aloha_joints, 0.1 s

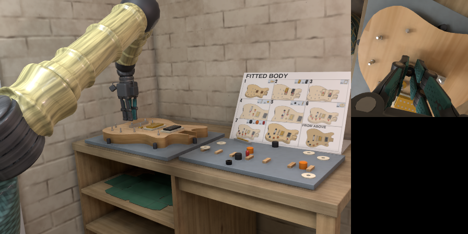R joints 121 4 49 74 -46 -69 -36, 847 94 989, 0 0 -100, 100 -8 0, 14. Torso joints 572. Camera -277 -815 1257, 84 51 -20, 50 -86 -6
[2.118, 0.078, 0.860, 1.288, -0.807, -1.198, -0.632, 0.13, 0.572]

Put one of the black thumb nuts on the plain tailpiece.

[2.115, 0.085, 0.853, 1.299, -0.811, -1.187, -0.633, 0.00, 0.572]
